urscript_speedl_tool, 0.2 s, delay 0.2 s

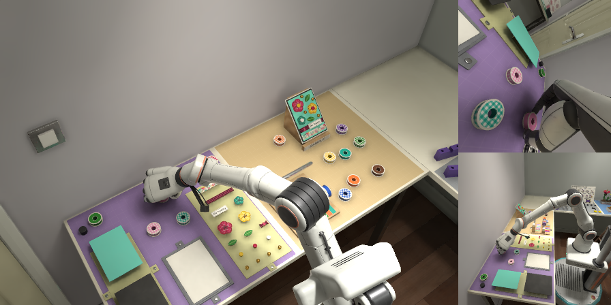R -241 1319 908, -13 87 48, -97 0 -26, 24, tips 21 34 176, 22 97 178, 9 62 100, -14 57 90, -30 56 81. Base. Camera 2147, 0 77 64, 100 0 0

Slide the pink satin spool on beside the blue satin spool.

speedl(in_tool([-0.033, -0.177, -0.100, -0.18, 0.39, 0.38]), a=5)
rq_move(239)
set_thumb([0.000, 0.000, 0.000])
set_index([0.000, 0.000, 0.000])
set_middle([0.000, 0.000, -0.019])
set_ring([0.003, 0.005, -0.013])
set_little([-0.004, 0.005, -0.014])
set_base([0.000, 0.000, 0.00])
